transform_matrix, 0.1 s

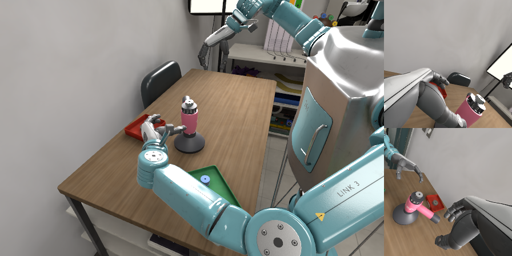R 442 -221 276, 0 0 -100, 99 10 0, 46, tips 15 16 125, 24 77 126, 6 77 125. L 565 14 166, -42 -88 -22, -90 43 0, 87, tips 15 4 124, 22 -97 125, 4 -97 125. Base. Camera 425 541 541, 10 -80 -59, -99 -13 0
right matrix: -0.101 0.995 0.002 0.442 0.995 0.101 -0.001 -0.221 -0.001 0.002 -1.000 0.276; gripper: 0.046; thumb: 0.015 0.016 0.125; index: 0.024 0.077 0.126; middle: 0.006 0.077 0.125
left matrix: -0.095 -0.904 -0.417 0.565 -0.198 0.428 -0.882 0.014 0.975 -0.001 -0.220 0.166; gripper: 0.087; thumb: 0.015 0.004 0.124; index: 0.022 -0.097 0.125; middle: 0.004 -0.097 0.125
base: 0.000 0.000 0.000

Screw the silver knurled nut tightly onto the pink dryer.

left matrix: -0.096 -0.904 -0.417 0.567 -0.198 0.428 -0.882 0.017 0.976 -0.002 -0.220 0.168; thumb: 0.015 0.005 0.124; middle: 0.004 -0.098 0.125
